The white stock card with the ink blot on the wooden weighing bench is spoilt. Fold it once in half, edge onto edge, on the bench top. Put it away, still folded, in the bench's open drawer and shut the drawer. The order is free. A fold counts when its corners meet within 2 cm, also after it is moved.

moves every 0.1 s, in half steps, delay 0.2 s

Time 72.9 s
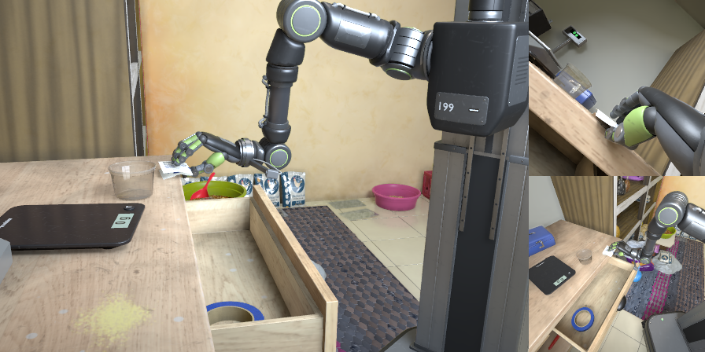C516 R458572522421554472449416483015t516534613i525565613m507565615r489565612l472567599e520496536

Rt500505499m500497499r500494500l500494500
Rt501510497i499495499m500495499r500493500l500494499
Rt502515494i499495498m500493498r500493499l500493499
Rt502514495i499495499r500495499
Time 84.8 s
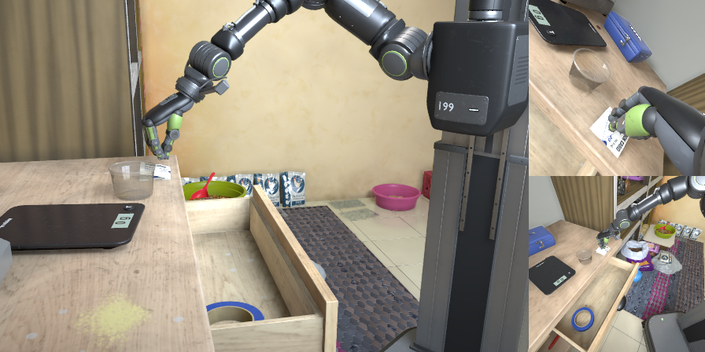C516 R448563515500600500405499468000t517547612i526556611m505555614r489555611l472557599e530478563

R508514497500514500500e498488444
R513532488500524500500
R513544488500518500500
R506546496
R500540504
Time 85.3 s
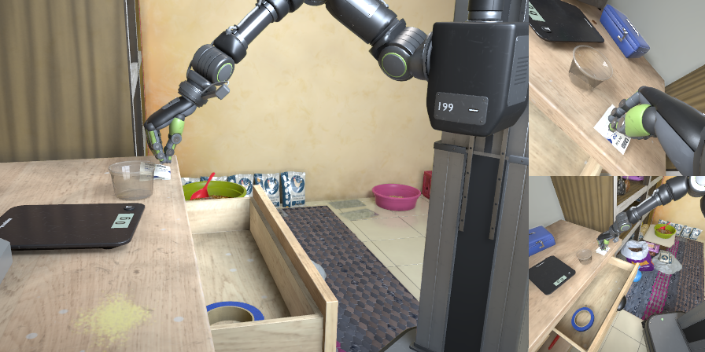C516 R450566514500600500403500476000t517546612i526556611m506554614r489555611l472557599e530476555

R500530506t501506498i499497499m501497499r500499500l500499500
R503524508t501511496i499495499m501497500r500496500l500496499
R503518508t502517493i498492497m500496499
R502500505
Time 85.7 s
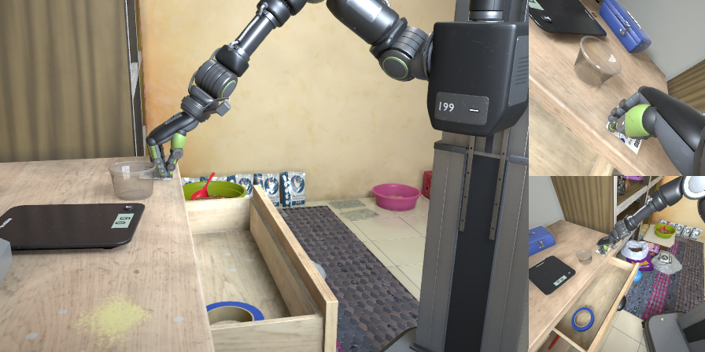C516 R450573512498600499402498479000t517546612i526556611m506552613r489554611l472557599e529477546

R503480510
R496472526
R493478540m500496498
R496506533
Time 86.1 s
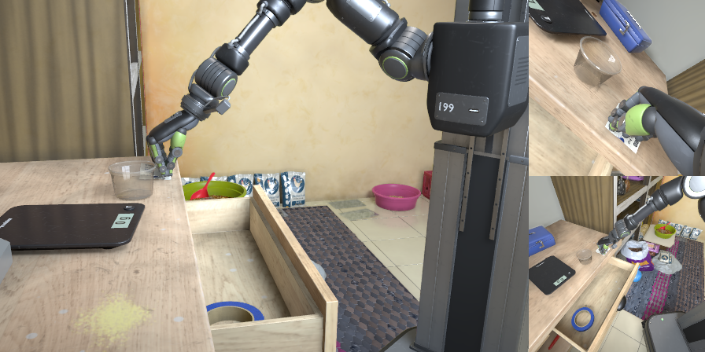C516 R450571513500600500402500479000t517548612i525555611m506552614r489551611l472553598e530476549

R496530516
R499538504t502513495m500498498r500502500l501504501
R499530502i499493498m500496499r500501500l501500500
R504522506t502516493i498492497m500497499r499500500
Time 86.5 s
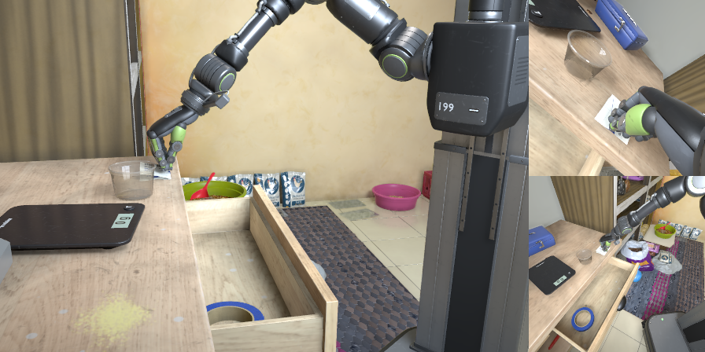C516 R450571518500600500402500479000t517548612i525555611m506553614r489551611l472553598e529477553

R504518506r500499500
R502500505r500499500l500499500
R501480509i499492497e504496519
R498474523e504498529
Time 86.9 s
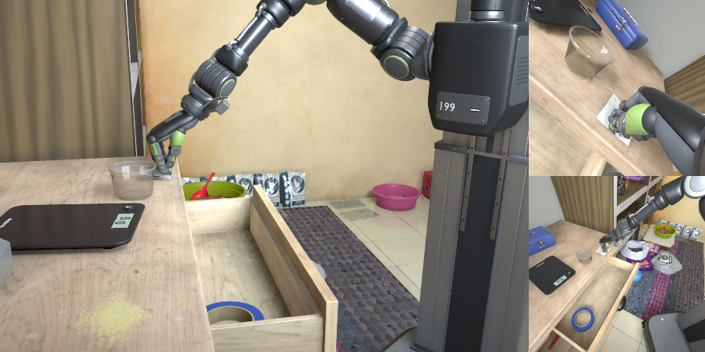C516 R449573518498600500402498479000t517547612i525555611m506551613r488551611l472553598e529478551

R495480536t502516494e501502526
R495506530e493508502
R496530516e487512473
R500538504t500505498i498497499m500500499r500502500l500502501e483512459
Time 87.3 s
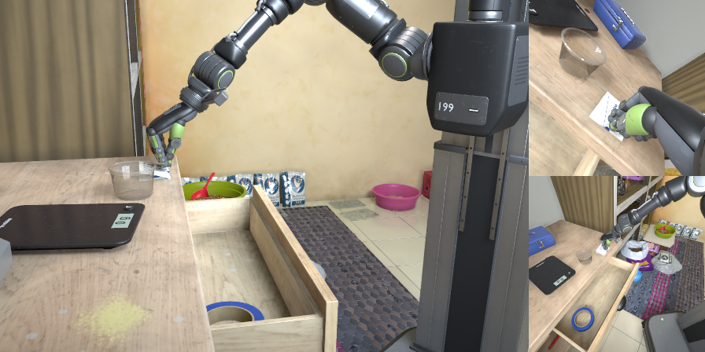C516 R449569522500600500402500479000t517548612i526555611m506553614r489551611l472553598e530477559

R499528502t502514494i498493497m500495498r500501500l499500500
R503522503t502517493i498492497m500496499r500500501l499500500
Rl499500500
Ri498492497l500501500
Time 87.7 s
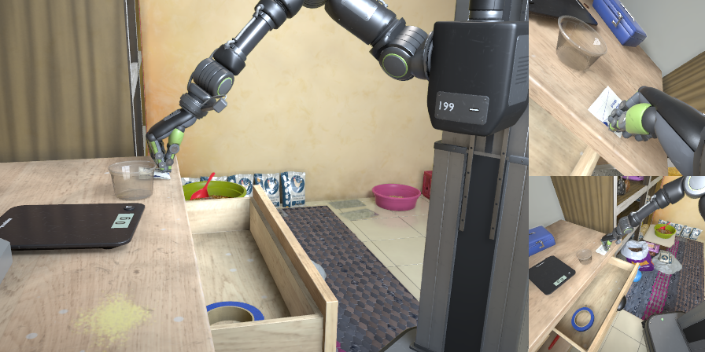C516 R448573523499600500402499479000t517547612i525555611m506552613r489551611l472553598e528479557

R504522506
hold
hold
R504502506
R505482504l499503501
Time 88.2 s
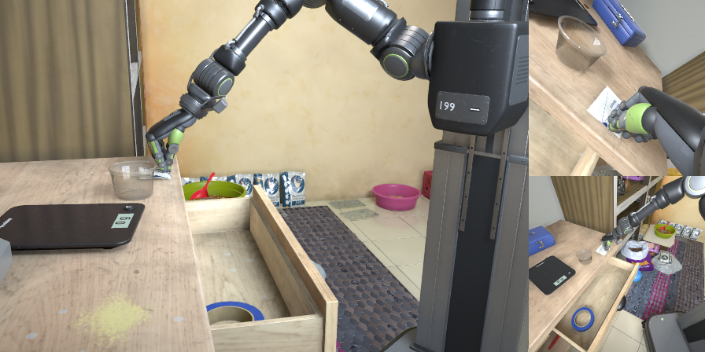C516 R448573523498600500402498479000t517547612i526554611m506550613r489550611l473550597e528479556

R499466491i498492497
R498456478m499496498
R499462470
R497474469
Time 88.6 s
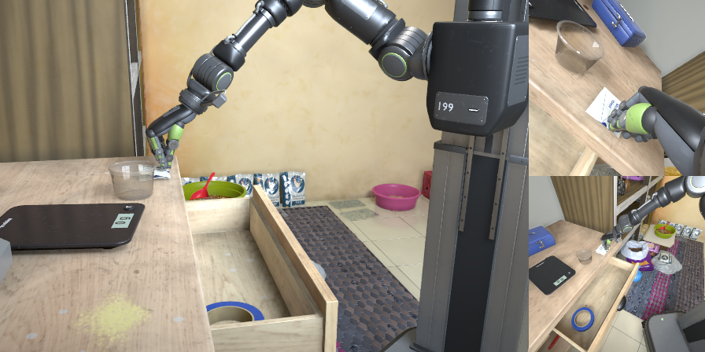C516 R448569522500600500402500479000t517547612i526555611m507551614r489550611l473551598e530478559

R496490483t499498501i499501500m500502500r500502501l500503501
R499498497t500498500m500503500r500505501l500504501
R500500504t500498500i500501500
Rt501502499i501500500m499502500
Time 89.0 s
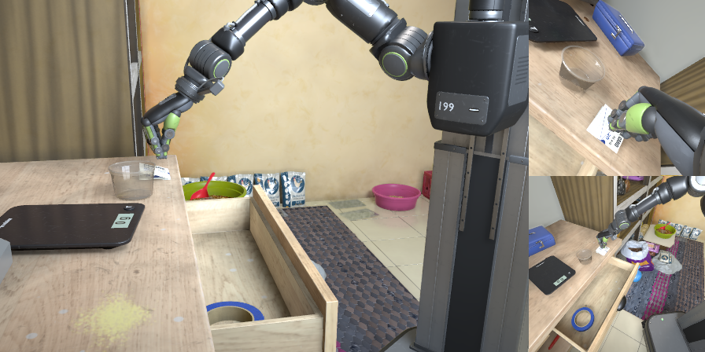C516 R447563516500600500402500479000t517547612i526555611m506552614r489550611l472553598e530476558

Rt501505498i501500500m499501500
R497504503t501505498
R480514501500496500500
R465526502i499500500m501499500
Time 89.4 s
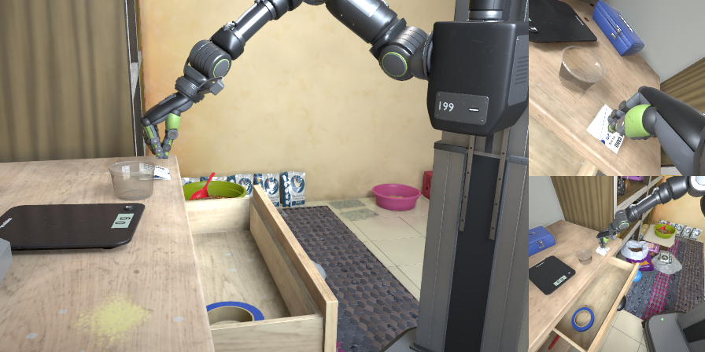C516 R447563516500600500402500479000t517545613i526554611m505554614r489555612l472556599e530476558

R467538507500496500500
R483540506
R494534504
R499524502t501510496i500496498m500495499r500496499l500497499
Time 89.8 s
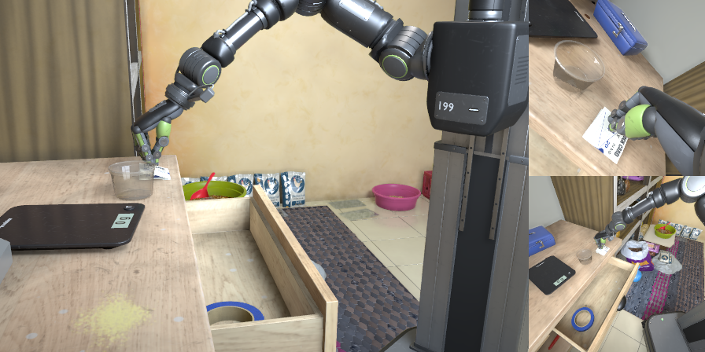C516 R442568515500600500403500476000t517546612i525555611m506554614r489555612l472556599e526483558

R501514503t502515494i499494497m500494498
R504510506t502518493i499493497m500494499
R515510510
R528510511501498498500i498494497e507486488
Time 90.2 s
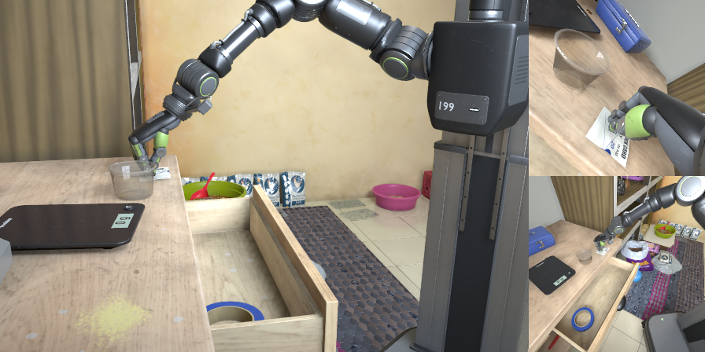C516 R441572515499600500403499476000t516546612i526554610m506552614r489553611l472554598e524485556

R536512512501494498500t502518493e511484489
R537512514
R537512516501496498500m499495497
R533512515501496498500
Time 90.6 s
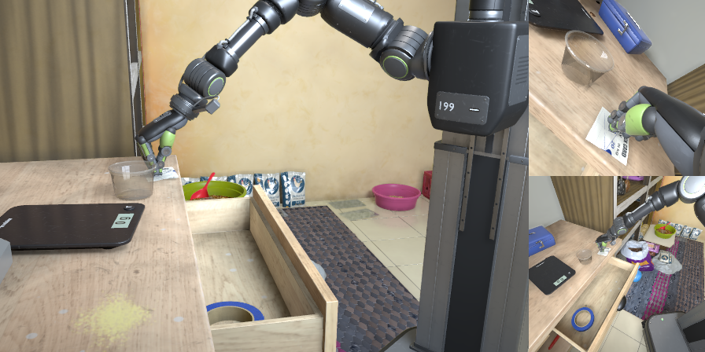C516 R445572515498600500404498474000t516546612i526553610m507552615r489551611l472553598e526482557

R521512512
hold
R505510508
hold
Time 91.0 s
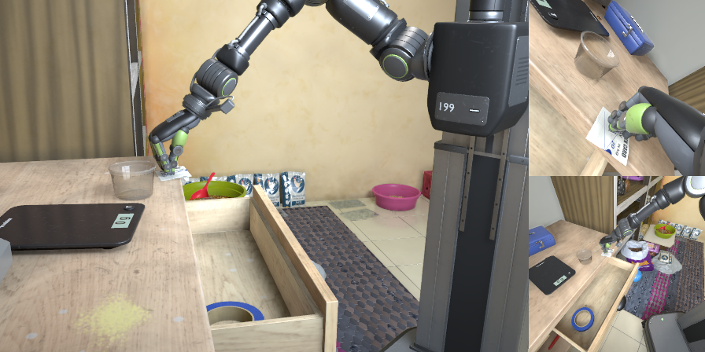C516 R451572517498600500404498471000t516546612i525553610m507552615r489551611l472553598e529477555

hold
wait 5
R503490508r500498500l501498500
R503470508t502515494i498494498m499496498r500500501
R502464505498500506500t501505498i499500500m500502499r500505501l500503501
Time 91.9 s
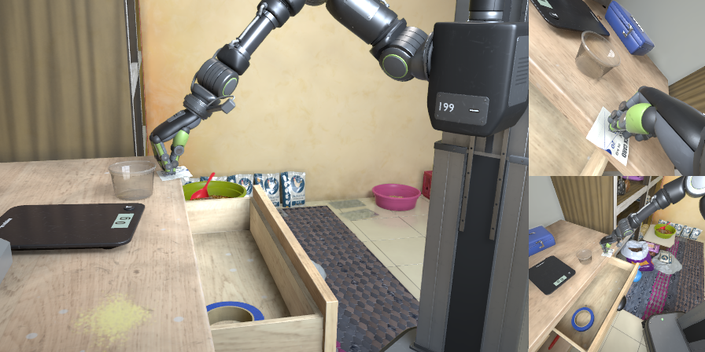C516 R451572517498600500404498471000t516546612i525553610m507552615r489551611l472553598e529477555

R505474508496500511500t500501500m500501500r500503501l500503501
R508488512495500518500t500494501i500505501m500507501r500508501l499508501
R508496507493500519500t500490501i500507502m500508501r500510501l499510501
R508498501492500521500t500493501i500502501m500503500r500509501l500504501e533512337
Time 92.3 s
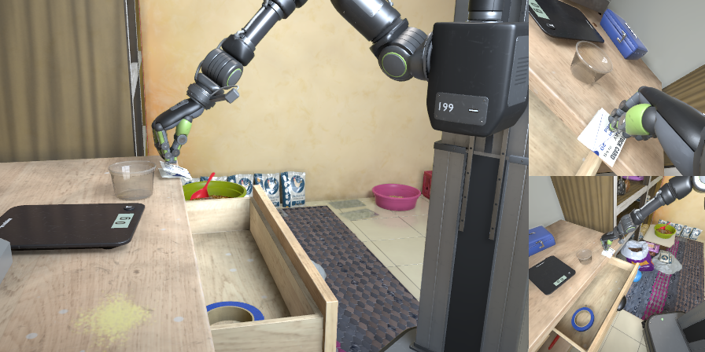C516 R452566518495600499404495471000t516547612i525556611m507554615r489551611l472554598e533473555

R507498505490500526500t500494500i500504501m500505499r500507500l500506501e529532363
R507496509490500532500t500498500i499500500m500501499r500505500l501501500e523542389
R506498511488500536500t500495500i500506501m500507499r500506499l500506500e515546416
R509500510490500537500t500498500i500501500m500502500r500501499l500501500e510546435
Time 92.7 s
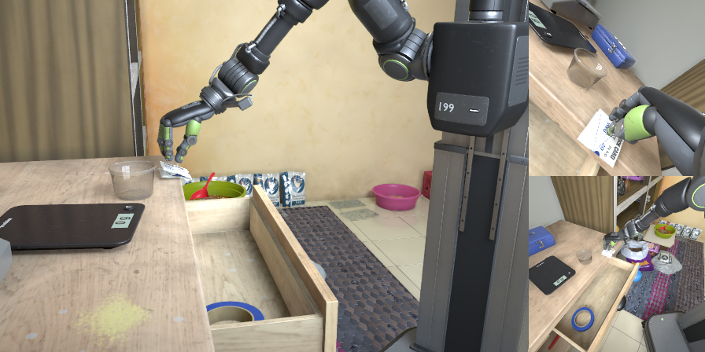C516 R453565518476597492407475472005t516539613i525561612m507560615r489561612l472563599e539473525

R515502512490500537500t500495500i500505501m500506500r500505499l500506500e507544449
R520504514488500536500t500498500i500502500m500502500r500502500l500502500e500542461
R530506518488500536500t500493500i500508501m500507500r500508500l500507500e494542470
R540510520488500536500t500497500i500502500m500502500r500502500l500502500
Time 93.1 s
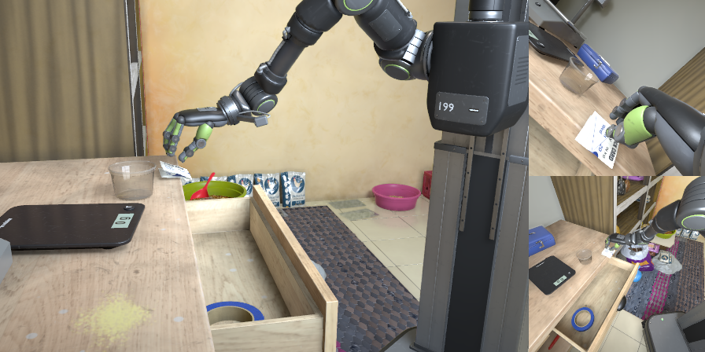C516 R456564520451586485418449475013t516535613i525565613m507565614r489565611l472567599e541481512

R544516519489500534500t500493500i500507501m500506500r500506500l500506500
R542522518489500530500t500497500i500502500m500502500r500502500l500502500
R534526517491500522500t500493500i500507500m500507500r500507500l500507499
R523528513495500513500t500493500i500507500m500508500r500507500l500507499
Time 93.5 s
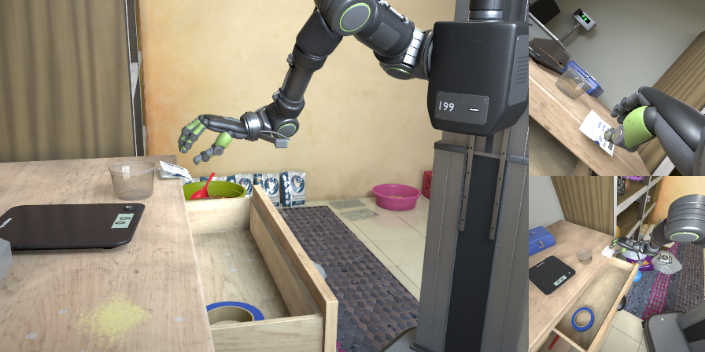C516 R464565523431569479434428479024t516530613i525570614m507570614r489570611l472572599e537490508

R513522509
Rm500504500
hold
R499502502r500501500
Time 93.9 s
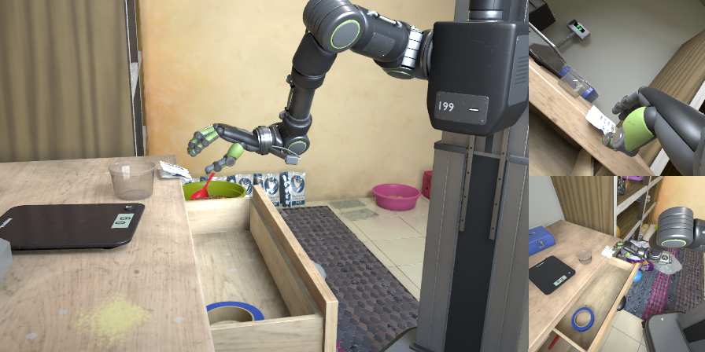C516 R468569525425563477440422482037t516524613i525577614m507577614r489577611l472578599e533498509

hold
hold
hold
R497504501
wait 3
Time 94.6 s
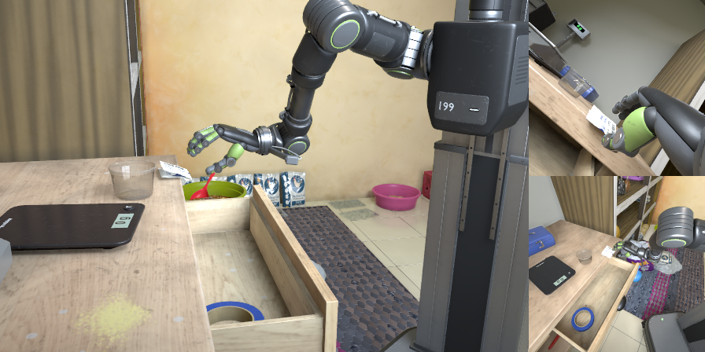C516 R468570524426563477440422482040t516522613i525578614m507578614r489578611l472579598e533498509

R497502525500496500500
R493502547500490500500
R487500568500486500500
R483500577500484500500
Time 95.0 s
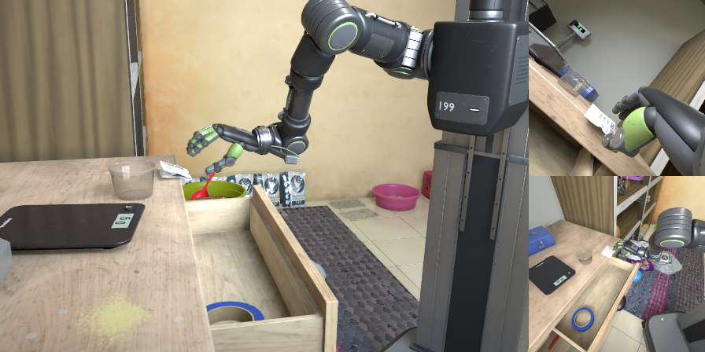C516 R467570527426563476440422480040t516522613i525578614m507578614r489578611l472579598e532499510

R484502582501482498500
R484502580499484497500
R487500566498486499500
R491500550500490500500
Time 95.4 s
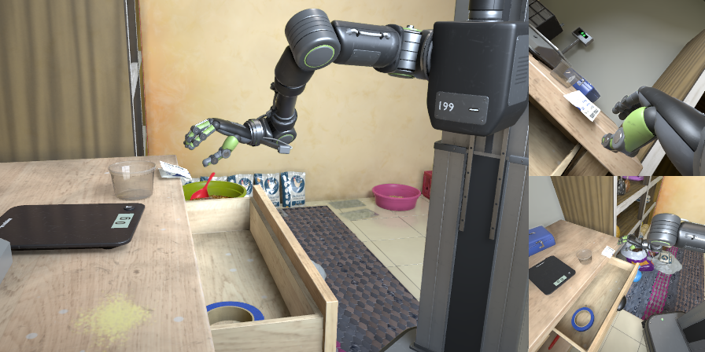C516 R464569543430564467442423472040t516522613i525578614m507578614r489578611l472579598e524507518

R496502528
hold
R499502502500500500500
hold
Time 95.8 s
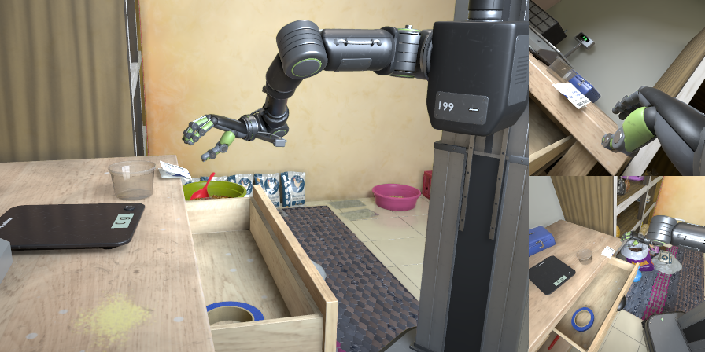C516 R463569551433564463444423469040t516522613i525578614m507578614r489578611l472579598e520512526

R501504498i500502500
R504508478499506504500t500503500i500503500m500499500
R506512455495510507500t500506499i500501500r500499500l500499500
R511516433495514507500t500501500i500499500
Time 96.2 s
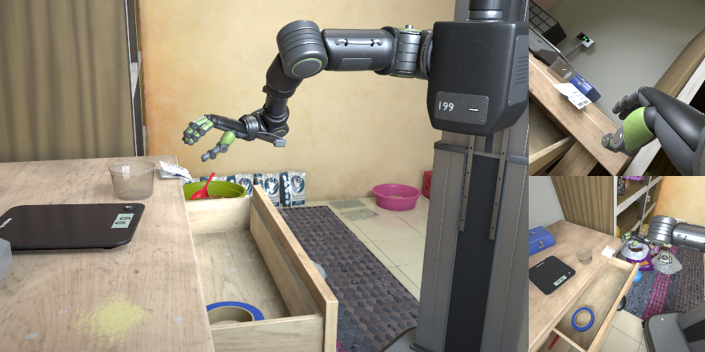C516 R463569550433564463444423469040t516522613i525578614m507578614r489578611l472579598e520512526

R513520421497518507500t500499500i500498500e536474441
R515522418496520509500
R513522421496522509500
R503520437497518507500i500499500
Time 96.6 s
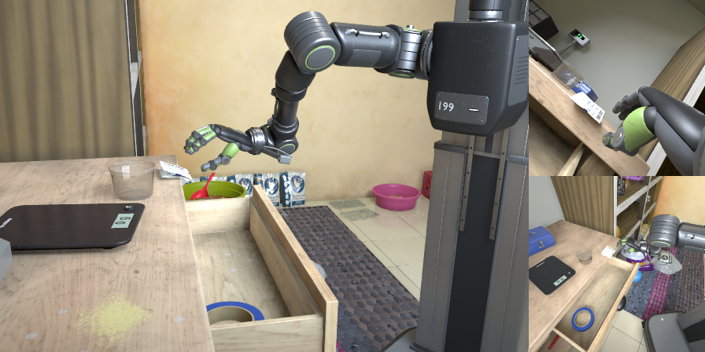C516 R465572535425559470446419478037t516524613i525579614m507578614r489578611l472578598e524508518

R488516453498512506500
R474510473t500503500i500502500m500499500
R467504485t500499500i500502500m500499500l500502500
R464502493t500501500i500503500l500501500
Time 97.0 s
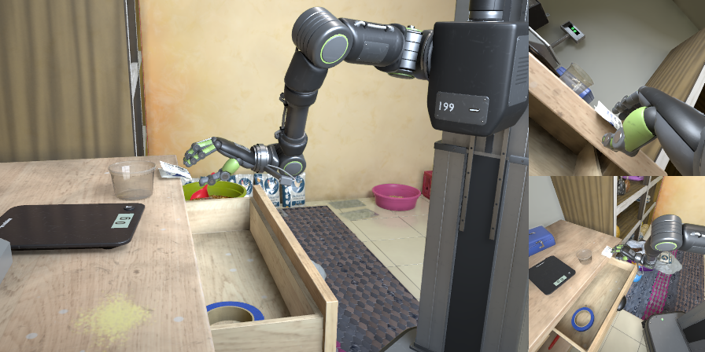C516 R464576522419554478448416486038t516524613i525578614m507577614r489578611l472578598e528506512

R468502494t500504499i500499500m500499500r500496500l501497501
R481498499t500502500i500498500m500497500l501498500
R495492502t500503500i500495500m500495500r500495500l500496501
R502490505t500502501i500491500r500495500l500497501
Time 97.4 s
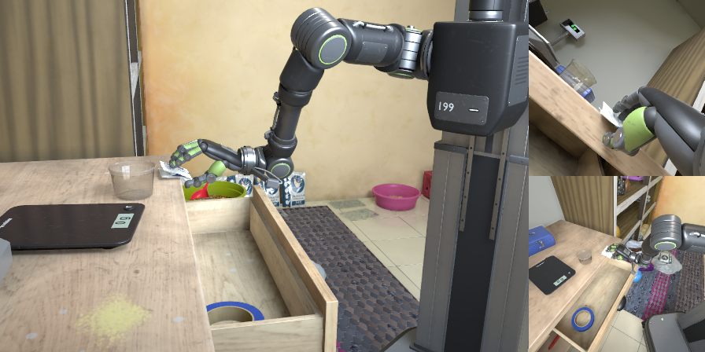C516 R457576520419554478448416486036t516526613i525580614m507576614r489576611l472578598e528506513

R503490503m500495500r500495500l500496501
R503492503t500503500i500491499m500495500r500495500
R503492503t500504500i500496500m500495500r500494500l500495500
R503494503t500505500i500497500m500495500r500494500
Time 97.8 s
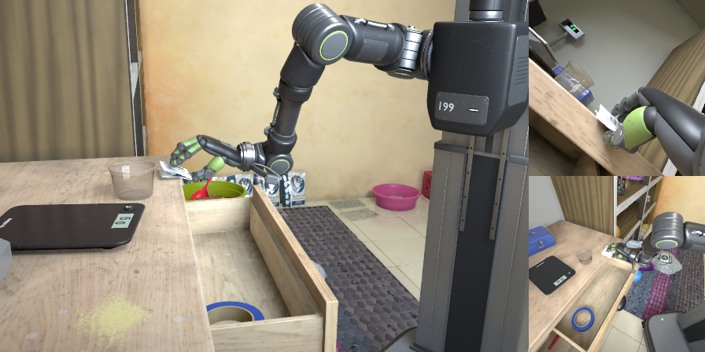C516 R458573520419554478448416486027t516528613i525571614m507571614r489570611l472574599e528504513

R503494503t500507500i500497500m500495500r500494500l500494500
R503496503t500505500i500495499m500495500r500495500l500493500
R502496505t500505500i500495499m500495500r500494500l500501500
Rt500505500i500496499m500495500r500494500l500501500
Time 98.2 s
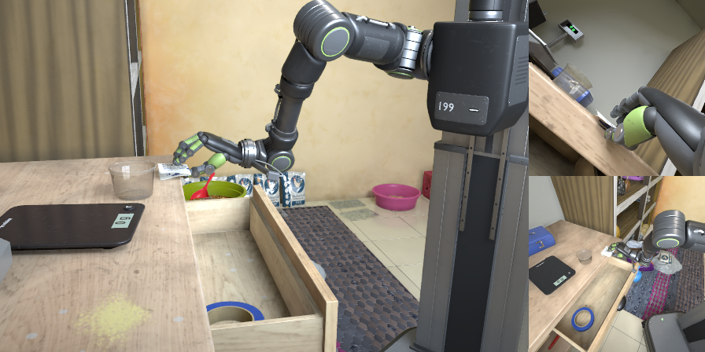C516 R458571520419554478448416486016t516534613i525567613m507565614r489563612l472568599e529502512

R500500504t500505500i500499500m500495500r500494500l500498500
Rt500506500m500495500r500494500l500501500
Rt500506500i500499500m500495500r500493499l500500501
Rt500505499i500497499m500494499l500498500
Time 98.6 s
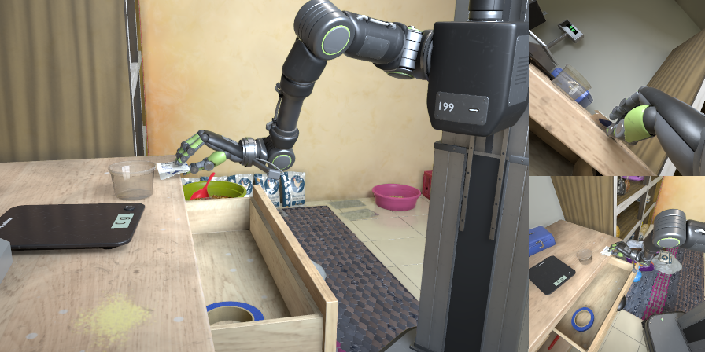C516 R459571520419554478448416486006t516539614i525563613m507559614r489557612l472566599e529502512

Rt500506499i500496499m500494500l500498500
Rt500506498m500494499l500494500
Rl500494500
Rt500503500m499496499
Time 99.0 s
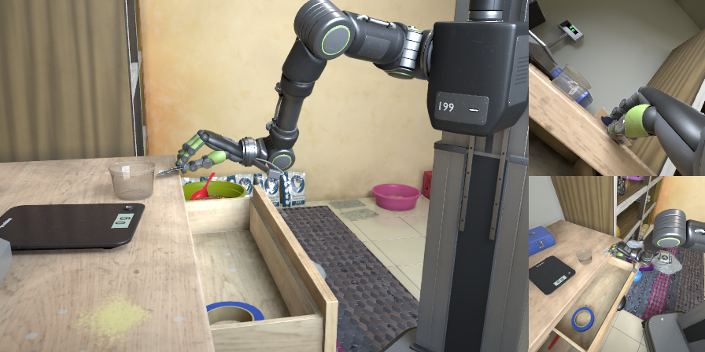C516 R459571520419554478448416486000t516541614i525560612m507556616r489551611l472563599e529502512

Rt500502500i500498500l500495499
Rl500496499
Ri500497499
Rt500503499i500495498l500498500
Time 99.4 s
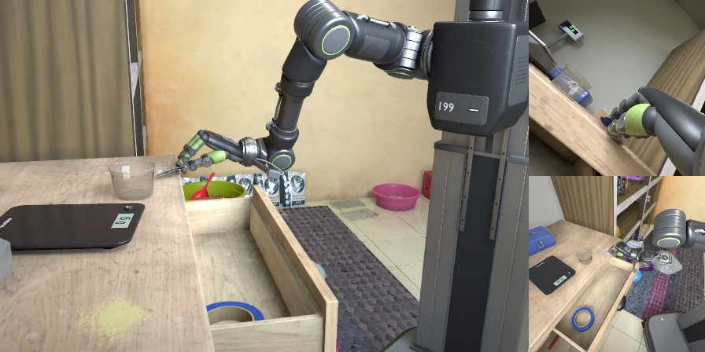C516 R459571520419554478448416486000t516540614i525559612m507554616r489551611l472557599e529502512

Ri500495498l500498500
Rt501508498i500499500m500495498l500498500
Rt501513497i499499500m500494498
Rt502518495i499498499m500493497
